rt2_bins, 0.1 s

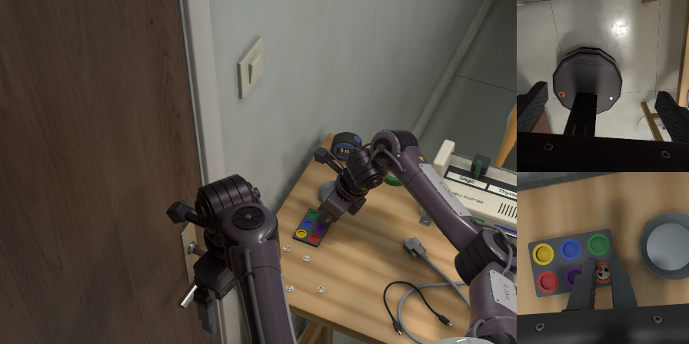R 591 -553 23, 42 4 -91, 9 -100 0, 14. L 437 -81 386, 0 0 -100, 0 -100 0, 110. Camera -73 463 1439, 44 -53 -73, -79 -61 -4

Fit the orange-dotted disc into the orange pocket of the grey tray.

0 128 128 128 128 128 128 188 128 128 128 128 128 128 0
